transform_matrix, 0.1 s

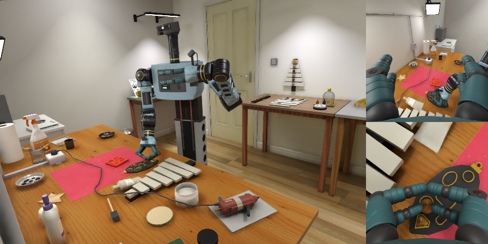R 492 29 39, 50 17 -85, 32 -95 0, 0, tips 19 -7 108, 19 7 108, -19 14 108, -19 -15 108. L 529 228 481, 13 -99 -7, -99 -12 -3, 112, tips 19 66 131, 19 -66 131, -19 -66 131, -19 66 131. Base. Camera 1343 714 568, -84 -45 -29, -45 89 -7
right matrix: 0.805 0.317 0.501 0.492 0.270 -0.948 0.166 0.029 0.528 0.001 -0.849 0.039; gripper: 0.000; thumb: 0.019 -0.007 0.108; index: 0.019 0.007 0.108; middle: -0.019 0.014 0.108; ring: -0.019 -0.015 0.108
left matrix: -0.016 -0.992 0.126 0.529 -0.072 -0.124 -0.990 0.228 0.997 -0.025 -0.069 0.481; gripper: 0.112; thumb: 0.019 0.066 0.131; index: 0.019 -0.066 0.131; middle: -0.019 -0.066 0.131; ring: -0.019 0.066 0.131
base: 0.000 0.000 0.000

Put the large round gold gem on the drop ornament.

right matrix: 0.805 0.317 0.501 0.491 0.269 -0.948 0.167 0.028 0.528 0.000 -0.849 0.025; thumb: 0.019 -0.006 0.108; index: 0.019 0.006 0.107; middle: -0.019 0.012 0.107; ring: -0.019 -0.013 0.107
left matrix: -0.014 -0.992 0.126 0.529 -0.073 -0.124 -0.990 0.228 0.997 -0.023 -0.070 0.481
